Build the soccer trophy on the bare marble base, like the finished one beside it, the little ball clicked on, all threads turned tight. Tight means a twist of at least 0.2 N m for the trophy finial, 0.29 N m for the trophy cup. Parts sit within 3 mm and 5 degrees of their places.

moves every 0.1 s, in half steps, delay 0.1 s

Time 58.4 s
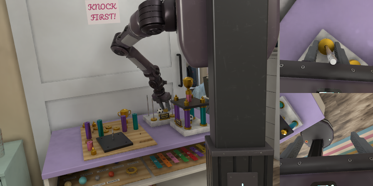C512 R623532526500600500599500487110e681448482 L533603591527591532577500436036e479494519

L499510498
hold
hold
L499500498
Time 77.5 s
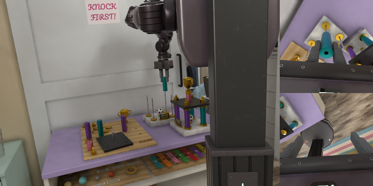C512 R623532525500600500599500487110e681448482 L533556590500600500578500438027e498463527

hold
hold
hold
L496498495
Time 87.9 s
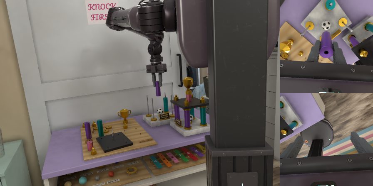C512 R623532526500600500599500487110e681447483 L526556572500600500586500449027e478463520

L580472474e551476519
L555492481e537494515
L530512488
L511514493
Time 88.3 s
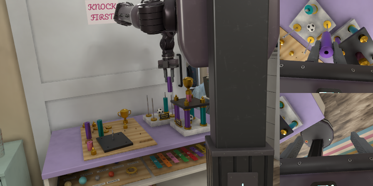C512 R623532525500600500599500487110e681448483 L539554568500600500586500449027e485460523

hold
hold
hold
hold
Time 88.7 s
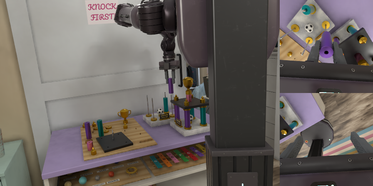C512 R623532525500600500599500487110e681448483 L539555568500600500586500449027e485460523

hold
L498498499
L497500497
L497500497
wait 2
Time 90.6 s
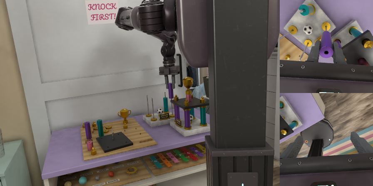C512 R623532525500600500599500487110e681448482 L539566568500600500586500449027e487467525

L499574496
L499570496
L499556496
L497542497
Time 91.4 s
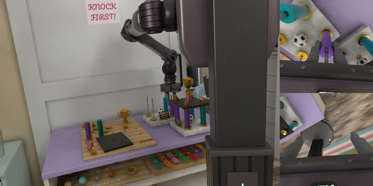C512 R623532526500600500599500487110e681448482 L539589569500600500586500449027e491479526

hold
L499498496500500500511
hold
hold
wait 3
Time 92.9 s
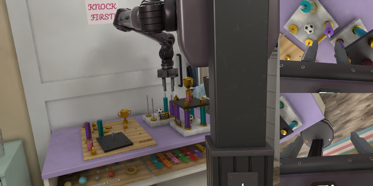C512 R623532525500600500599500487110e681448483 L532563566500600500586500449038e477464520

L400516461
L400524461
L401524463
L403524463e446508448
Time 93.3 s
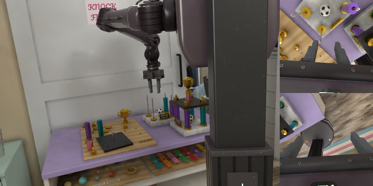C512 R623532526500600500599500487110e681448483 L509566558500600500587500450038e460466508

L402524461498498501500
L402524461e450524439
L402524461
L402524461
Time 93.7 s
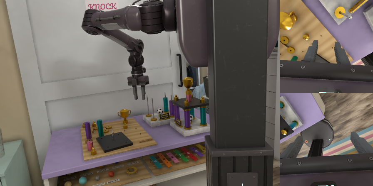C512 R623532525500600500599500487110e681448483 L487572549501600500587499451038e448470493

L403524463501498502500
L404524462
L403524463
L402524461
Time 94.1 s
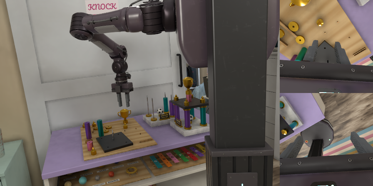C512 R622532526500600500599500487110e681448483 L465578541500600500587500451038e441474478

L404522462
L407522463
L419518468
L437514474
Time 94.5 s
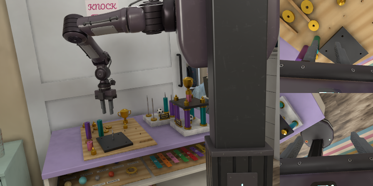C512 R622532525500600500599500487110e681448483 L443584533500600500587500452038e439476469

L462508483500498500500
L485502492
hold
hold
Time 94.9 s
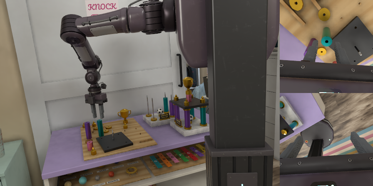C512 R623532526500600500599500487110e681448483 L436585531500600499588499452038e439476467

hold
hold
hold
L504496499
L506496498
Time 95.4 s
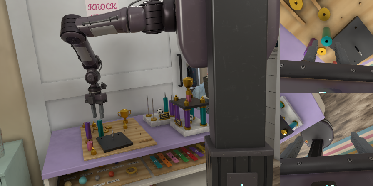C512 R622532526500600500599500487110e681448483 L436585531500600499588500452038e439476467

hold
L501498498
hold
L501502498
L501516498
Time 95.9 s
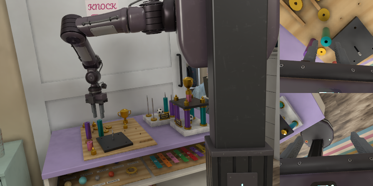C512 R623532526500600500599500487110e681448483 L437586531500600500588500452038e439476468

L499530498
L499538498502500501500
L501540498
L501530498
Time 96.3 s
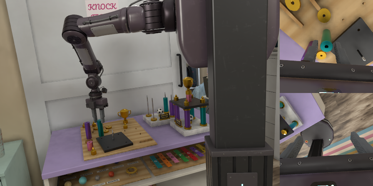C512 R622532526500600500599500487110e681448483 L436594531500600500588500452038e440477472

L501518498
L501506498500500500500
L501500498
hold
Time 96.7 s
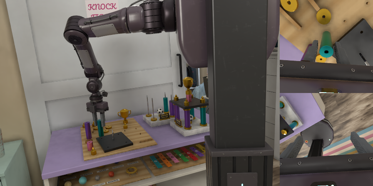C512 R623532526500600500599500487110e681448483 L436597531500600500588500452038e440477474

L501498498500500500482
hold
hold
hold
hold
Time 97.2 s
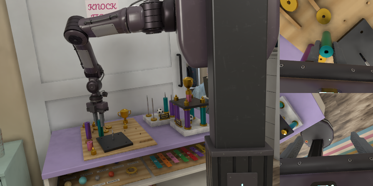C512 R623532526500600500599500487110e681448483 L436597531500600500588500452027e440477474

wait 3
L504468499
L509438504
L527424515
L545426529
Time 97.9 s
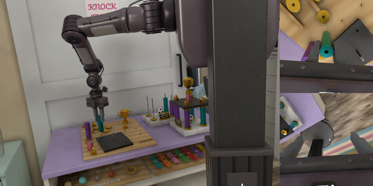C512 R622532525500600500599500487110e681448483 L439586533500600500588500452027e439476469

L564438543
L575452552
L578460557
L578462555500498500500
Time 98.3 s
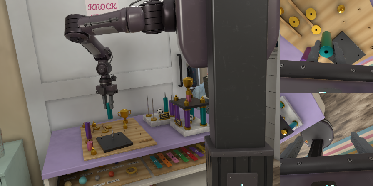C512 R623532526500600500599500487110e681448483 L454575544500600500588500452027e441474478

L578462555
L577462553
L577460553
L579460555
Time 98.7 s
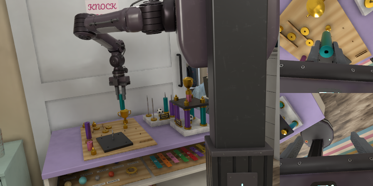C512 R622532526500600500599500488110e681448483 L471567557500600500588500453027e447472491

L579462555
L578462555500498500500e555478570
L577462553e560470567
L577462553e565470563
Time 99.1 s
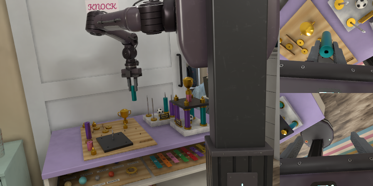C512 R623532526500600500599500487110e681448483 L488559570500600500589500454027e458467506

L574464550e570472559
L567468548e568476550
L546490531
L525512514
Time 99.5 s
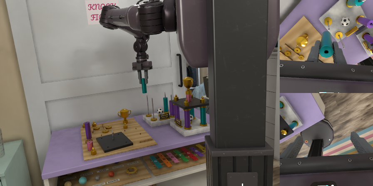C512 R623532526500600500599500487110e681448483 L502553580499600500589500454027e471462516

L507514504
hold
hold
L501498496
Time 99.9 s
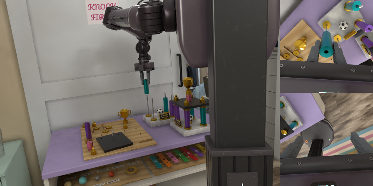C512 R623532526500600500599500487110e681448482 L503555581500600500589500454027e472463517

hold
hold
L501506496
L501510496502498499500
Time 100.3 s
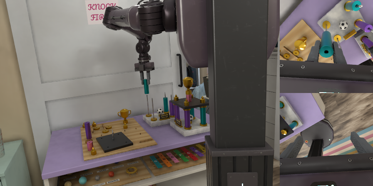C512 R623532526500600500599500487110e681448482 L503556581500600500589500454027e472464517

L501510498
L501508498
L501508498
L501508498
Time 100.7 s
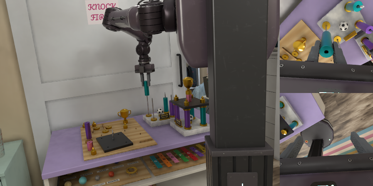C512 R623532526500600500599500487110e681448482 L503558581500600501589501455027e472465517

hold
L501500496
hold
hold
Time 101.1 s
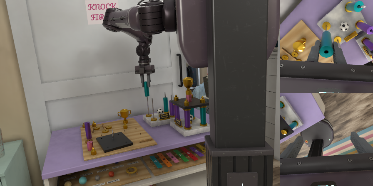C512 R623532526500600500599500487110e681448482 L503559581500600501589501455027e472465517

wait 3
L501496496
hold
L501498496
hold
hold
L501522496
L501550496
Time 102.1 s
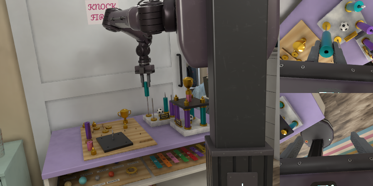C512 R623532526500600500599500487110e681448482 L503559581500600501589501455027e472466517

L501566496
L501574496
L501574496
L501570496
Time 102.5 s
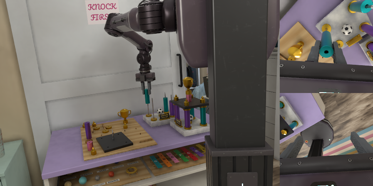C512 R623532526500600500599500487110e681448482 L503575581500600501589501455027e475474519

L500558494
L500544494
L500532494
L500522494
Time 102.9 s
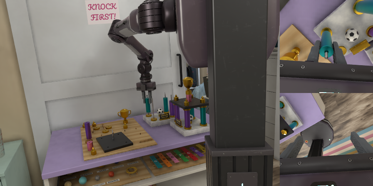C512 R623532526500600500599500487110e681448482 L503587581500600501589500455027e477479521

L500510494
hold
hold
L500500494500500500511
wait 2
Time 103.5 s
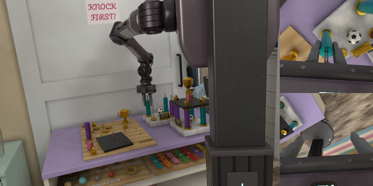C512 R623532526500600500599500487110e681448482 L503589581500600501589500455027e478480521

hold
L501498496
hold
L500482500
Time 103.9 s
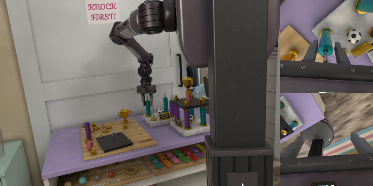C512 R623532525500600500599500487110e681448482 L503589580500600500589500455038e478480521

L499454498
L501426498
L499408496
L489406489
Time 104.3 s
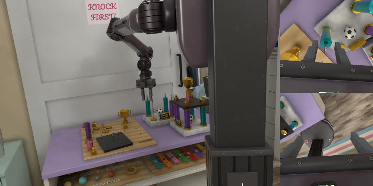C512 R623532526500600500599500487110e681448482 L503575581500600501589500455038e474473519

L468416476500498500500e466458476
L446448461500496500500e455468465
L428486449500496500500e446488455
L418510444498496501500e445508451
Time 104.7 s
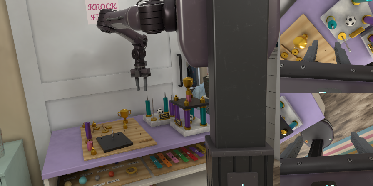C512 R623532525500600500599500487110e681448482 L492563573500600501590501457038e462466510

L416520444498494501500
L420526443500494500500
L420526443500494500500
L420524443500494500500
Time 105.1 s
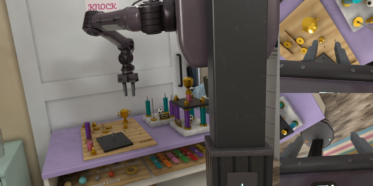C512 R622532526500600500599500487110e681448483 L474569561500600501592500461038e450470496

L422524443500494500500
L420524443498494501500
L420524443498494501500
L420524443501494502500
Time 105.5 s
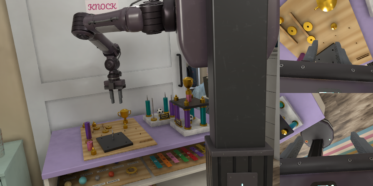C512 R622532526500600500599500487110e681448483 L456574549500600500594500465038e443473483

L420524443501494502500
L421524445500494500500
L421524445500494500500
L422524445500496500500
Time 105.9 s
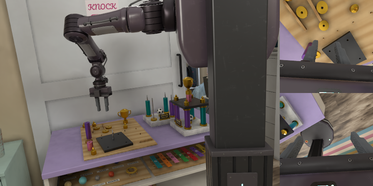C512 R622532525500600500599500487110e681448483 L437580536500600500595500469038e439476471

L425522448500496500500
L435518454
L451514464501498502500
L468508476501498502500
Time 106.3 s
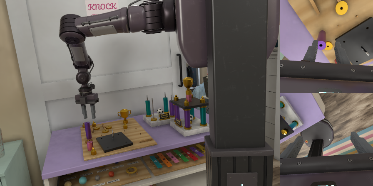C512 R622532526500600500599500487110e681448483 L423585527500600500596500471038e438477465

hold
hold
hold
L501498498
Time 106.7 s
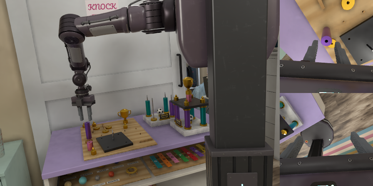C512 R623532526500600500599500487110e681448483 L421586526500600500596500472038e438477464

hold
L501500498
L502514499
L502530499
L502538499
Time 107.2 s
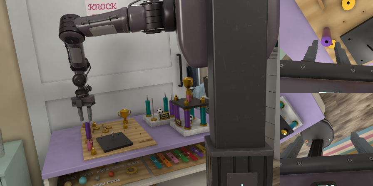C512 R623532525500600500599500487110e681448483 L421588525500600500596500472038e438477467

L504538499
L504530499
L501518498
L501506498
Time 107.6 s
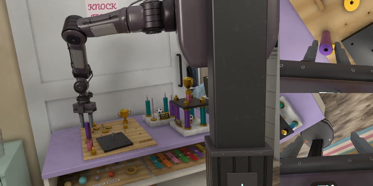C512 R622532526500600500599500487110e681448483 L421596526500600500596500472038e439477472

L501500498
hold
L502498499500500500481
hold
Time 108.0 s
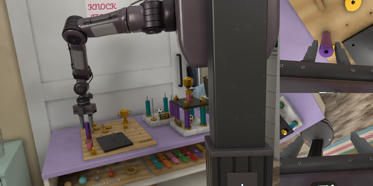C512 R623532526500600500599500487110e681448483 L421597526500600500596500472038e440477472

L501496498
hold
hold
hold
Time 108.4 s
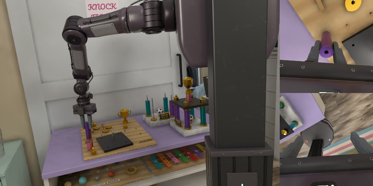C512 R623532526500600500599500487110e681448483 L421597526500600500596500472027e440477472

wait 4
L502498499
hold
hold
hold
L511468501
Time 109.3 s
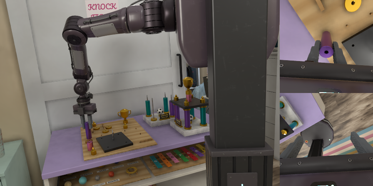C512 R623532526500600500599500487110e681448483 L421597526500600500596500472027e440477472

L525442508
L557440519
L584450527
L596454534
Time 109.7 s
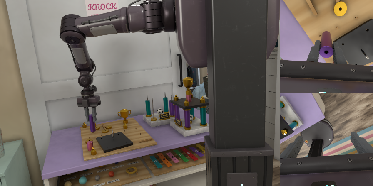C512 R622532525500600500599500487110e681448483 L432585530500600500596500472027e438476467

L597458536
L597458536
L596456534499498498500
L596456532
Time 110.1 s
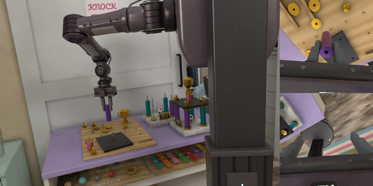C512 R623532526500600500599500487110e681448483 L454576539500600500596500473027e440475473

L596456532
L596456532
L594458534
L596458534500498500500
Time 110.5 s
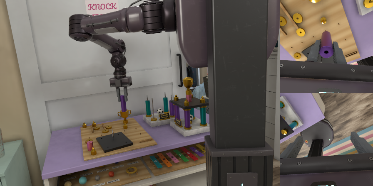C512 R623532526500600500599500487110e681448483 L475567547500600500596500473027e443474484

L596456534
L596456534e545474573
L596456534e554456574
L594456532e558448569
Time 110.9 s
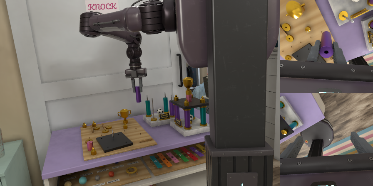C512 R622532526500600500599500487110e681448483 L496558555500600500596500474027e452468499

L587462528e560452560
L559486519e550466544
L532510510
L511512503
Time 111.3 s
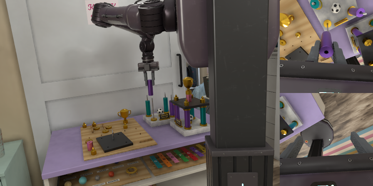C512 R623532526500600500599500487110e681448483 L510554560500600500596500474027e462460509

hold
hold
hold
hold
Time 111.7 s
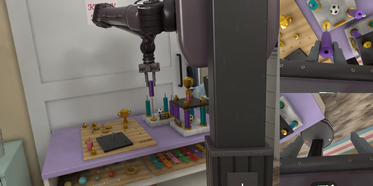C512 R623532525500600500599500487110e681448483 L510555560500600500596500474027e462461509

hold
L501506496
L501510496502500501500
L501510496
